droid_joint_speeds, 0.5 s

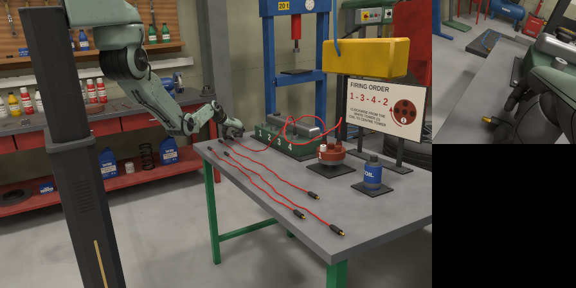R joints -41 41 53 -26 -58 65, 711 472 12, 12 27 -95, 98 -21 6, 15, tips 22 32 129, 23 80 131, 8 52 89, -13 48 79. Torso joints 602. Base. Camera -150 -1023 575, 42 85 -32, 88 -47 -8

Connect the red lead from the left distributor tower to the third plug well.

[0.03, 0.06, -0.17, -0.02, 0.11, 0.03, 0.86, 0.000, 0.000, 0.000, 0.000, 0.000, 0.000, 0.000, 0.000, 0.000, 0.000, 0.000, 0.000, 0.000, 0.000, 0.000, 0.000]
